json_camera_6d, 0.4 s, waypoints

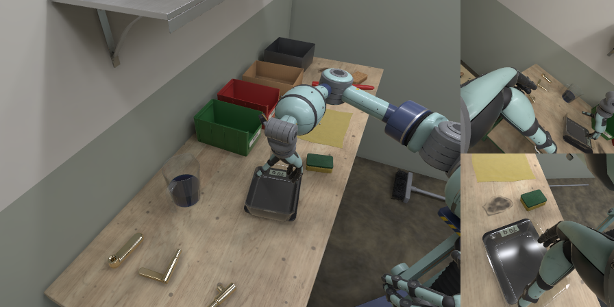R 137 62 951, -38 65 65, 87 1 49, 96, tips 15 -12 123, 21 106 124, 4 106 125, -13 107 122. L 296 178 475, -15 -18 97, 95 -31 9, 96, tips 15 12 123, 21 -106 124, 4 -106 125, -13 -107 122. Camera 835, -3 -74 -67
{"right": {"position": [0.137, 0.062, 0.951], "rotation": [-0.313, -0.757, 0.574, 0.870, 0.013, 0.492], "gripper": 0.096, "thumb": [0.015, -0.012, 0.123], "index": [0.021, 0.106, 0.124], "middle": [0.004, 0.106, 0.125], "ring": [-0.013, 0.107, 0.122]}, "left": {"position": [0.296, 0.178, 0.475], "rotation": [-0.284, -0.935, -0.214, 0.947, -0.309, 0.092], "gripper": 0.096, "thumb": [0.015, 0.012, 0.123], "index": [0.021, -0.106, 0.124], "middle": [0.004, -0.106, 0.125], "ring": [-0.013, -0.107, 0.122]}}

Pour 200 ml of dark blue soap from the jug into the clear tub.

{"right": {"position": [0.092, 0.058, 0.948], "rotation": [-0.423, -0.845, 0.328, 0.758, -0.132, 0.639], "gripper": 0.096, "thumb": [0.015, -0.011, 0.123], "index": [0.021, 0.105, 0.124], "middle": [0.004, 0.106, 0.125], "ring": [-0.013, 0.107, 0.122]}, "left": {"position": [0.296, 0.178, 0.475], "rotation": [-0.284, -0.935, -0.214, 0.947, -0.309, 0.092], "gripper": 0.096, "thumb": [0.015, 0.012, 0.123], "index": [0.021, -0.106, 0.124], "middle": [0.004, -0.106, 0.125], "ring": [-0.013, -0.107, 0.122]}}
